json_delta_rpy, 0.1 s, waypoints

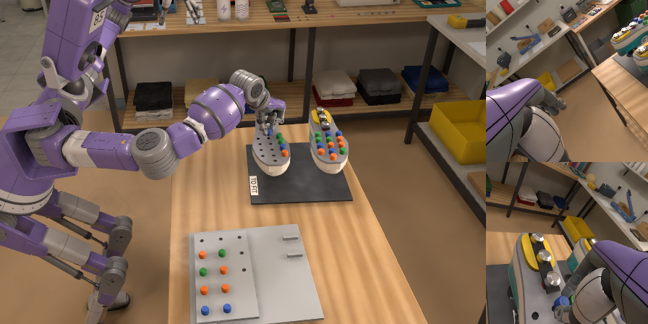R 671 -87 176, 3 3 -100, 74 67 4, 5, tips 15 32 124, 16 59 125, 7 45 63, -10 43 56. L 421 331 358, 0 0 -100, -100 0 0, 96, tips 15 12 123, 21 -106 124, 4 -106 125, -13 -107 122. Base. Camera 494 -1205 911, 7 79 -60, 100 -10 -1

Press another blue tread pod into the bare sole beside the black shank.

{"right": {"position": {"x": 0.0, "y": 0.0, "z": -10.0}, "rotation": {"roll": 0.0, "pitch": 0.4, "yaw": -0.2}, "grip": 0.00, "thumb": {"thumb_x": 1.0, "thumb_y": 11.9, "thumb_z": -3.7}, "index": {"index_x": 1.5, "index_y": -11.9, "index_z": -4.0}, "middle": {"middle_x": -0.1, "middle_y": -0.5, "middle_z": 0.2}, "ring": {"ring_x": 0.0, "ring_y": -0.3, "ring_z": -0.1}}, "left": {"position": {"x": 0.5, "y": -1.1, "z": -0.1}}, "base": {"forward": 0.0, "left": -0.1, "turn_left": 0.0}}
